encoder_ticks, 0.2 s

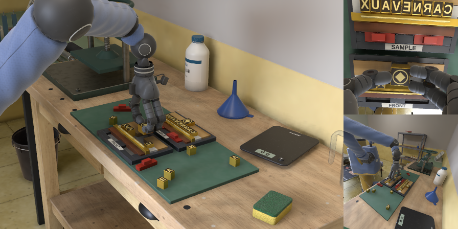R joints -1 135 -1 117 -65 37 -114, 544 -580 937, 0 -1 -100, -51 -86 1, 30, tips 0 -28 158, 15 25 160, -15 25 160. Torso joints 399. Base. Camera -680 -1281 1626, 81 41 -42, 45 -89 1
2038,3582,2042,3377,1307,2474,755,30,0,-28,158,15,25,160,-15,25,160,399,0,0,2048

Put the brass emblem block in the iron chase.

2001,3596,2075,3388,1276,2448,766,16,0,-17,154,15,16,157,-15,17,156,400,0,0,2048
